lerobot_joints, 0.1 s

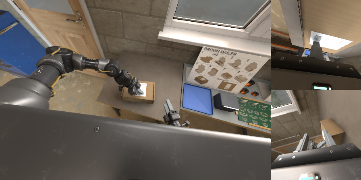R joints -14 36 -69 126 58 -7 -88, 343 -166 143, 95 26 -15, -15 -4 -99, 50. L joints 69 25 -103 105 -38 -14 67, 426 5 97, 0 -57 -82, 100 0 0, 0. Torso joints 819. Base. Camera 113 8 726, 46 6 -88, 13 -99 0
{"right_j1.pos": -13.9, "right_j2.pos": 36.2, "right_j3.pos": -68.9, "right_j4.pos": 126.1, "right_j5.pos": 57.8, "right_j6.pos": -6.8, "right_j7.pos": -88.5, "right_grip.pos": 45, "left_j1.pos": 68.7, "left_j2.pos": 24.8, "left_j3.pos": -103.1, "left_j4.pos": 105.1, "left_j5.pos": -37.9, "left_j6.pos": -13.7, "left_j7.pos": 67.0, "left_grip.pos": 0, "t1.pos": 819.2, "forward.pos": 0.0, "left.pos": 0.0, "turn_left.pos": 0.0}

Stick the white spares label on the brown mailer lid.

{"right_j1.pos": -13.9, "right_j2.pos": 36.2, "right_j3.pos": -68.9, "right_j4.pos": 126.0, "right_j5.pos": 57.8, "right_j6.pos": -6.8, "right_j7.pos": -88.4, "right_grip.pos": 45, "left_j1.pos": 68.1, "left_j2.pos": 24.6, "left_j3.pos": -103.2, "left_j4.pos": 104.2, "left_j5.pos": -37.5, "left_j6.pos": -13.6, "left_j7.pos": 66.2, "left_grip.pos": 0, "t1.pos": 819.2, "forward.pos": 0.0, "left.pos": 0.0, "turn_left.pos": 0.0}
